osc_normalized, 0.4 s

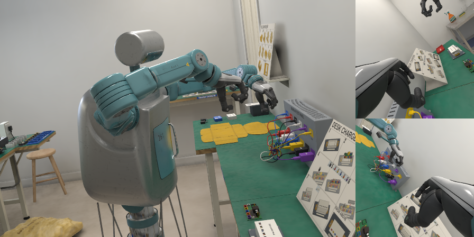R 442 -151 1172, 19 18 -97, 68 68 26, 18, tips 17 24 106, 17 70 108, 7 43 74. L 525 178 1079, 22 -29 -93, -53 76 -36, 17, tips 17 -24 106, 17 -70 108, 7 -44 75. Base. Camera 600 -1437 1424, -26 94 -20, 96 24 -15

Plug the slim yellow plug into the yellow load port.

[0.000, 0.000, 0.000, 0.000, 0.000, 0.000, 0.63, 0.000, 0.000, 0.000, 0.000, 0.000, 0.000, 0.000, 0.000, 0.000, -0.349, -0.115, 0.391, 0.088, 0.081, 0.183, 0.63, 0.000, 0.000, 0.000, 0.000, 0.000, 0.000, 0.000, 0.000, 0.000, 0.000, 0.000, 0.000]
